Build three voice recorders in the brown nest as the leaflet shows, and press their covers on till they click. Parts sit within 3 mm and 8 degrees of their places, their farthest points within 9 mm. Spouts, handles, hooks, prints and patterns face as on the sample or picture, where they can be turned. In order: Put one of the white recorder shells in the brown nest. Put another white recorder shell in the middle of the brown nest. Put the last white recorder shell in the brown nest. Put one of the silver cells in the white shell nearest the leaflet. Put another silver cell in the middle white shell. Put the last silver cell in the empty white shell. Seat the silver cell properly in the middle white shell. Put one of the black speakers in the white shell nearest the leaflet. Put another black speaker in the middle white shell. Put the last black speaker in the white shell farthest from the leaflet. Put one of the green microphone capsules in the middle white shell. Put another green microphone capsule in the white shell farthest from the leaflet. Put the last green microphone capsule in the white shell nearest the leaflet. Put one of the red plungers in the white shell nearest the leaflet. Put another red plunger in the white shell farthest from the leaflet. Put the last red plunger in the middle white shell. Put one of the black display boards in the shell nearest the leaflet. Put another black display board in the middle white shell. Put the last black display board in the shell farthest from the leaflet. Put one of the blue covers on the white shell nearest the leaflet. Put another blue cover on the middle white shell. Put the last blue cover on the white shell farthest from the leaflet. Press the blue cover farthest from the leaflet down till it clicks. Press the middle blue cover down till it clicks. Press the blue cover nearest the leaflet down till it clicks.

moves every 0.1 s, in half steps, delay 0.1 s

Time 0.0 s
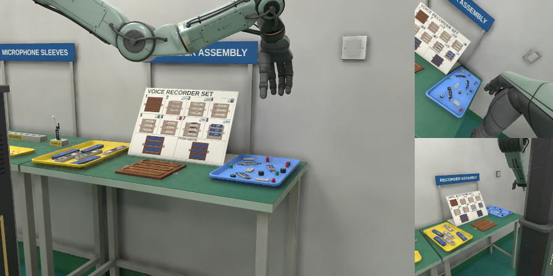C511 R543525545500600500541500591115t519487648i527625649m505626650r484626645e454492526

hold
E500490
E500468
E500445
E500436
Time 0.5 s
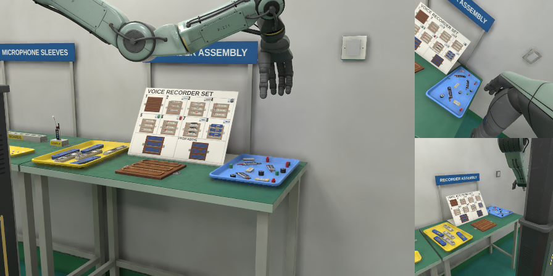C511 R543525545500600500541500591115t519487648i527625649m505626650r484626645e454492526

E500450
hold
hold
hold
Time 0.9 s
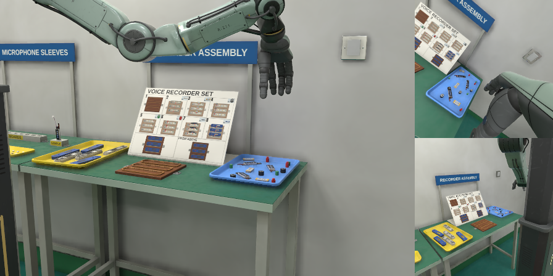C511 R543525545500600500541500591115t519487648i527625649m505626650r484626645e454492526

hold
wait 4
Ri501500500m501500500r500485501
Ri502500500m502500500r500454492
Ri503500500m502500500r502428461
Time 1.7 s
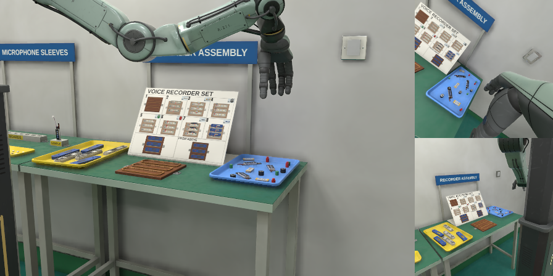C511 R543525545500600500541500591115t519487648i528625649m506626650r484617646e454492526

Rm502500500r503440441
Rr503471449
Rr501494474
Rr500499491
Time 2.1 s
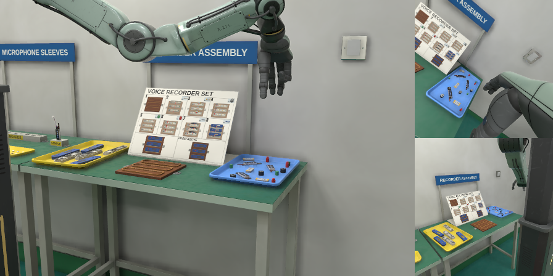C511 R543525545500600500541500591115t519487647i530625649m508626650r487548588e454492526

Rr500500494
Ri499500500m500497500r500501496
Ri496500500m499477497
Ri492500499m498444479
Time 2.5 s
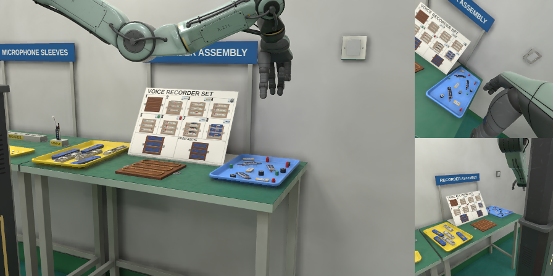C511 R543525545500600500541500591115t519487647i530625649m508624650r486548580e454492526

Ri492500499m500434450
Ri493500499m501454447
Rm502483463
hold
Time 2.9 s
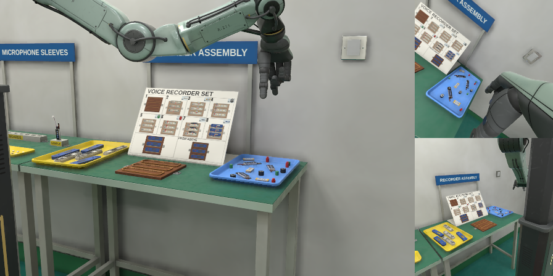C511 R543525545500600500541500591081t519487647i520621650m507554598r486548580e454492526

Rm500500495
Rt500501500i500499500m500500498
R496502505t500504501i500496500
R489504509500498500500t500507501i500494500
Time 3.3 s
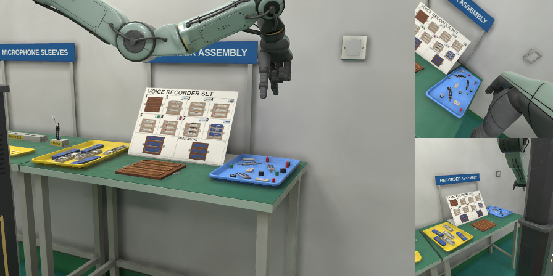C511 R543525545500600500541500591078t520488648i520618651m508553590r486548580e454492526

R471510527500492500500t500509501i500495499
R449518549497486500500t500510500i500495498
R431526567496480502500t500511500i500494499
R419530575497476503500t500511500i500492500
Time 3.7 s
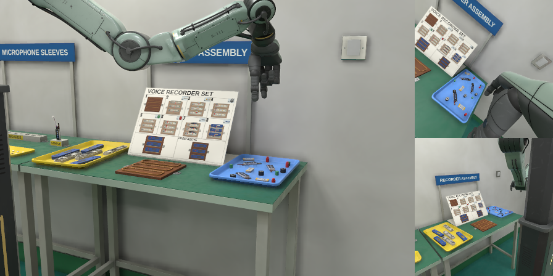C511 R535528553500600499534501594063t520499649i520610650m508553590r486548580e450498529

R412534577499474502500t500510499i500491496
R409536577497474500500t500510495i500489490
R409536577496474502500t501511487i501490485
R407536576497472503500t502511483i502491485
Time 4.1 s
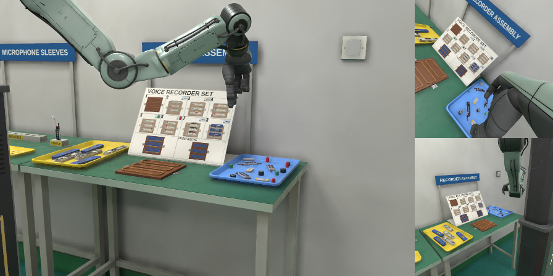C511 R515536570501600496515504599042t520513646i520596643m508553590r486548580e438511537

R406536574497472503500t502508485i502491490
R406538571497472503500t501508492i501496496
R404538570497472503500i500497499
R405538569497472500500t500503499i500497500
